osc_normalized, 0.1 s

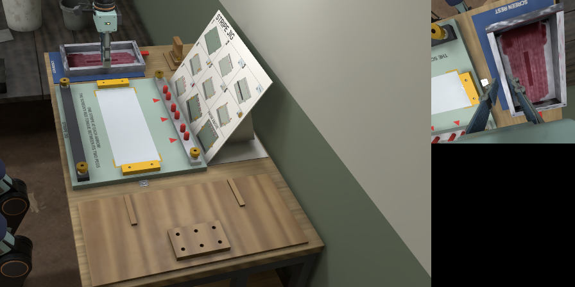R 464 282 59, 0 0 -100, -1 100 0, 29. Base. Camera 251 -1200 943, 31 71 -63, 94 -31 12

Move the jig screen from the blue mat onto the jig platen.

[0.000, -0.001, -0.020, 0.000, 0.000, 0.000, 0.59, 0.000, 0.000, 0.000]
